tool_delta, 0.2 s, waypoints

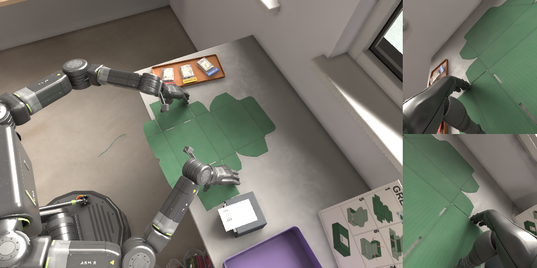R 81 1039 381, 0 99 -12, 89 6 46, 96, tips 15 -12 123, 21 106 124, 6 105 126, -13 107 122, -28 104 102. L -104 1039 736, -12 99 6, -88 -7 -46, 96, tips 15 12 123, 21 -106 124, 5 -105 125, -13 -107 122, -28 -104 102. Base. Camera 1817, 1 87 50, 100 -1 0

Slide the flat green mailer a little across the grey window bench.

R504457506503501495500t500500500i500500500m499495500r500500500 L497530506498501496500t500500500i500500500m499502501 B500500500
